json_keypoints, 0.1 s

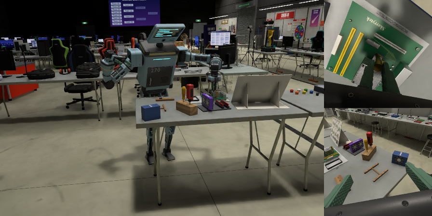R 319 -388 356, 78 50 -36, 59 -79 18, 110. L 479 388 88, 0 0 -100, -7 100 -1, 16. Base. Camera 2366 -804 611, -90 32 -30, 35 94 -2
{"right": {"points": [225.0, -448.7, 399.1, 280.9, -336.9, 344.5, 357.4, -439.5, 367.3]}, "left": {"points": [478.7, 388.7, 207.5, 477.8, 406.4, 87.4, 480.3, 369.9, 87.6]}, "base": [0.0, 0.0, 0.000]}

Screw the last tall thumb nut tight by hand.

{"right": {"points": [225.0, -448.7, 399.0, 280.9, -336.8, 344.4, 357.4, -439.5, 367.2]}, "left": {"points": [478.7, 389.0, 207.7, 482.3, 397.7, 87.6, 475.4, 379.0, 87.7]}, "base": [0.0, -0.2, 0.000]}
